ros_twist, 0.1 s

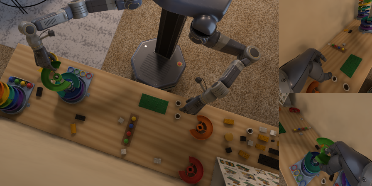R 602 -409 1073, -7 15 -99, 79 61 3, 20, tips 17 23 124, 16 71 125, 6 45 63, -10 43 56, -22 42 51. L 433 329 998, 2 -27 -96, -97 24 -8, 28, tips 15 -17 125, 15 -76 126, 7 -44 74, -10 -40 66, -21 -39 60. Base. Camera 732 209 2250, -19 -11 -98, -49 87 0

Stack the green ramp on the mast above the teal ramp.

right_twist: {linear: {x: 0.003, y: 0.003, z: -0.012}, angular: {x: 0.00, y: 0.00, z: 0.00}}
right_gripper: {position: 0.005}
right_thumb: {thumb_x: 0.000, thumb_y: 0.000, thumb_z: 0.000}
right_index: {index_x: 0.000, index_y: 0.000, index_z: 0.000}
right_middle: {middle_x: 0.000, middle_y: 0.000, middle_z: 0.000}
right_ring: {ring_x: 0.000, ring_y: 0.000, ring_z: 0.000}
right_little: {little_x: 0.000, little_y: 0.000, little_z: 0.000}
left_twist: {linear: {x: 0.000, y: 0.000, z: 0.000}, angular: {x: 0.00, y: 0.00, z: 0.00}}
left_gripper: {position: 0.028}
left_thumb: {thumb_x: 0.000, thumb_y: 0.000, thumb_z: 0.000}
left_index: {index_x: 0.000, index_y: 0.000, index_z: 0.000}
left_middle: {middle_x: 0.000, middle_y: 0.000, middle_z: 0.000}
left_ring: {ring_x: 0.000, ring_y: 0.000, ring_z: 0.000}
left_little: {little_x: 0.000, little_y: 0.000, little_z: 0.000}
cmd_vel: {linear: {x: 0.000, y: 0.000}, angular: {z: 0.00}}
